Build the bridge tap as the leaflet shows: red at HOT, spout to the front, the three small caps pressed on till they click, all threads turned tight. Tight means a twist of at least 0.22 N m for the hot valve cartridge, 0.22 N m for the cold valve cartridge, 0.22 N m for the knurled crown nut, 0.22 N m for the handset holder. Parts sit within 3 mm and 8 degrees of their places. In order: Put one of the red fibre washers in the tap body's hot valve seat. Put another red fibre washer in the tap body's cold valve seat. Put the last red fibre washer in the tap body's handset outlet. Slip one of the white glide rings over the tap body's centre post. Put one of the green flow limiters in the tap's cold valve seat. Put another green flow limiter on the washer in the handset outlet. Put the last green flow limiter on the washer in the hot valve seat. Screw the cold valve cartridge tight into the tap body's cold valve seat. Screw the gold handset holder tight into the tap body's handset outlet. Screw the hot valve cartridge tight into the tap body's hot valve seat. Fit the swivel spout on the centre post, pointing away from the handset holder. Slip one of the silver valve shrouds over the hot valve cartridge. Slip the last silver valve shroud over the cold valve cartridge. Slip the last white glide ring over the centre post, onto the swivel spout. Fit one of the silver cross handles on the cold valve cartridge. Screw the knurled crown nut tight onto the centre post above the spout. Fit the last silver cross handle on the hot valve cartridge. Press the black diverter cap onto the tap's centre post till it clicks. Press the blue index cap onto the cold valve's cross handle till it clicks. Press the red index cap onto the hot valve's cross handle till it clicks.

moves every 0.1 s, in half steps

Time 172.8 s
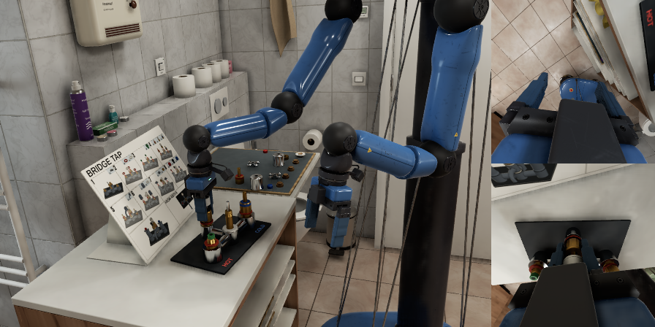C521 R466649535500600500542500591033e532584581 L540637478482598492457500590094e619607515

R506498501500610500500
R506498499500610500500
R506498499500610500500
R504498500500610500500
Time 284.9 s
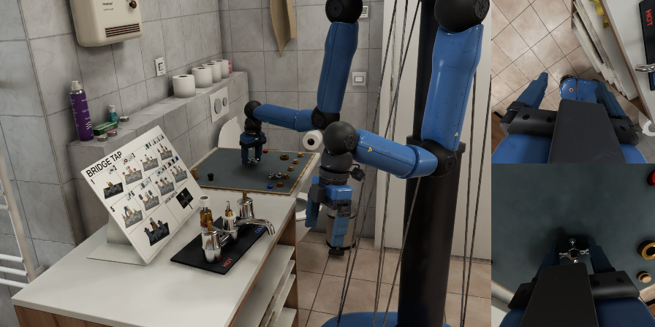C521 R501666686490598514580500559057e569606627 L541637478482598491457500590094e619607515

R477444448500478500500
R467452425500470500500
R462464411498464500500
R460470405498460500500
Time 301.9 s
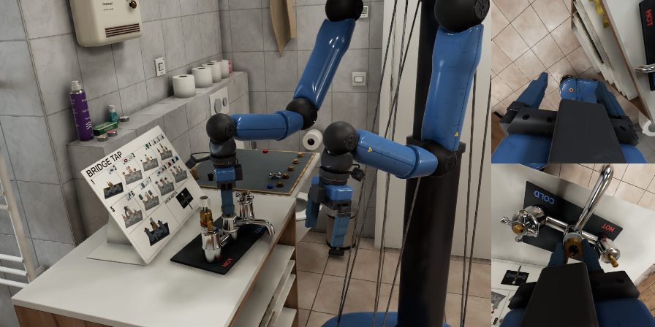C521 R484640525500600500510500400035e542590579 L541637478482598492457500590094e619607515

R500504500
hold
hold
hold
R500502500
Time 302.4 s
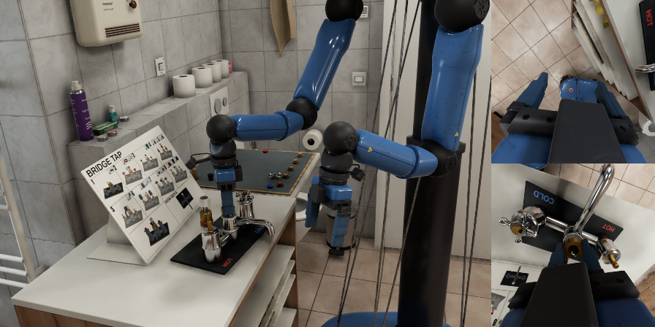C521 R484640525500600500510500400035e542590579 L541637478482598492457500590094e619607515

R500506500
R500508500
R500508500500508500500
R500504500500546500500
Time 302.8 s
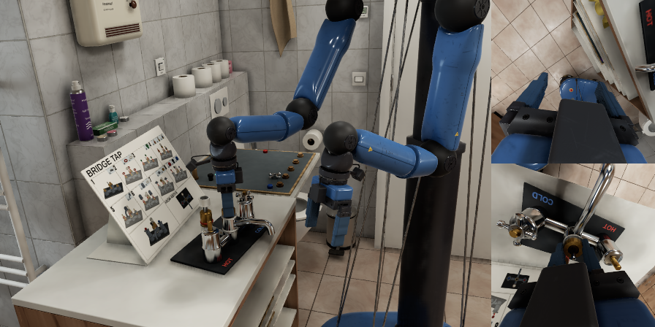C521 R484642525500600500503500400035e542590580 L541636478482598491457500590094e619607515

R500502500500586500500
R500502500500606500500
R500502500500610500500
R500502500500608500500
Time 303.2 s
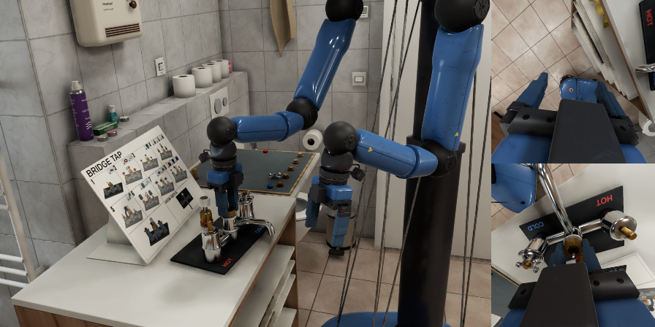C521 R484642525500600500431500428035e542590580 L541637478482598492457500590094e619607515

R500502500500608500500
R500502500500610500500
R500502500500610500500
R500502500500608500500
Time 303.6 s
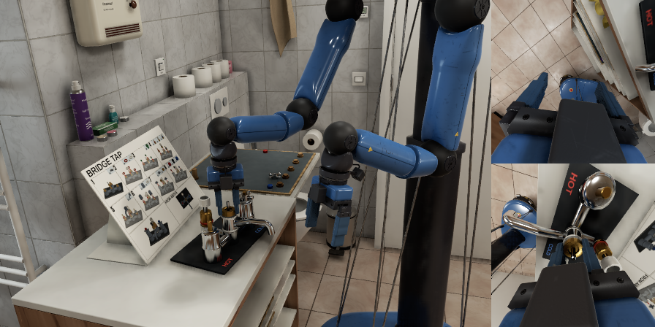C521 R484642525500600500400500502035e542590580 L541637478482598492457500590094e619607515

R500502500500608500500
R500502500500610500500
R500502500500610500500
R500502500500608500500
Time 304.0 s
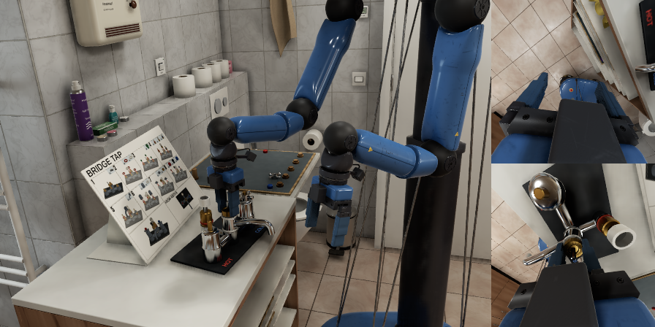C521 R484642525500600500434500575035e542590580 L541637478482598492457500590094e619607515

R498500500500608500500
R498500500500608500500
R498500500500610500500
R498500500500610500500
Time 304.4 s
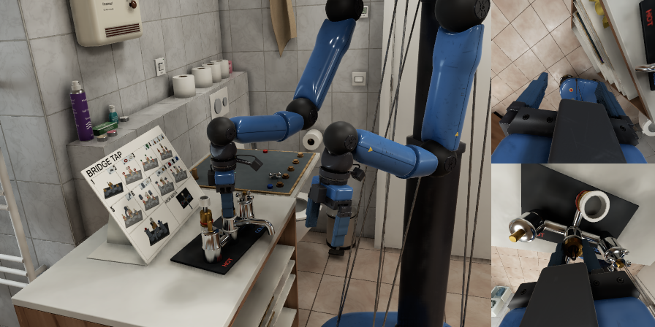C521 R484642525500600500511500599035e542590579 L541637478482598492457500590094e619607515

R498500500500608500500
R498500500500608500500
R498500500500610500500
R500500500500610500500
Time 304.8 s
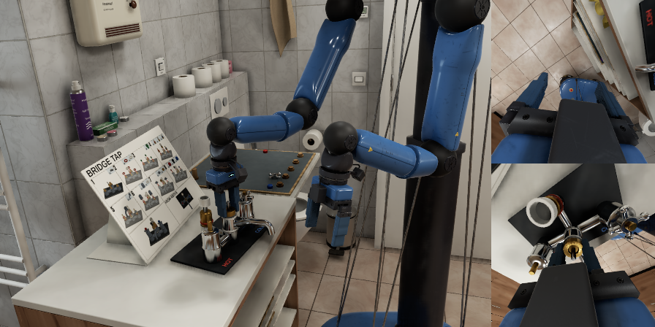C521 R484642525500600500581500559035e542590579 L541637478482598492457500590094e619607515

R500500500500608500500
R500500500500608500500
R500500500500602500500
R500500500500564500500
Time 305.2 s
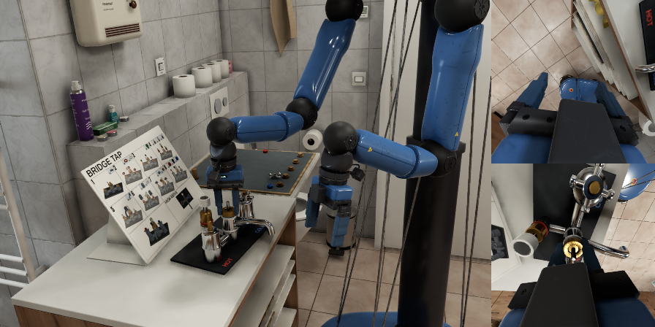C521 R484642525500600500599500487035e542590579 L541637478482598492457500590094e619607515

hold
hold
R500500500500500500500
R500500500500500500513
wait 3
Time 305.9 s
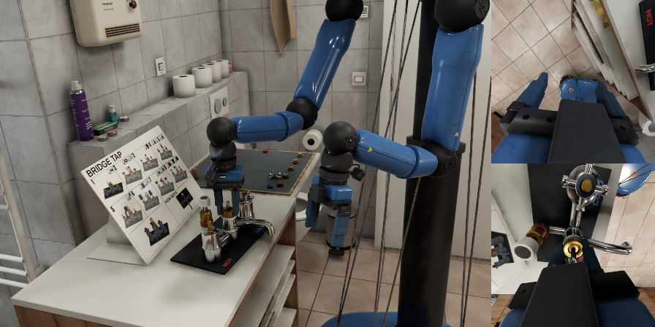C521 R484642525500600500599500483036e542590579 L541637478482598492457500590094e619607515

hold
hold
R500500500500492500500
R500500500500454500500
